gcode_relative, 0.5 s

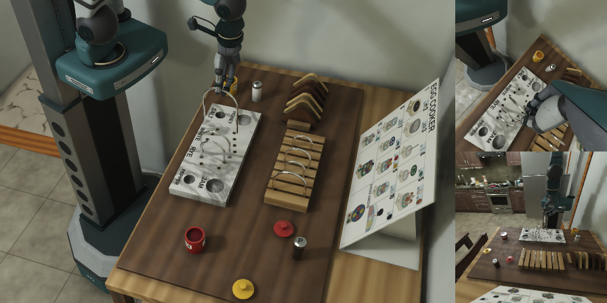R 448 43 241, 14 -59 -80, -18 78 -60, 2, tips 15 37 124, 21 54 125, 4 54 125. Base. Camera 1046 -739 1066, -40 55 -73, 81 59 0

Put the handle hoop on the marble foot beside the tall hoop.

G91 G1 X-1.9 Y-0.4 Z-46.7 A0.0 B0.1 C-0.1 S0.7
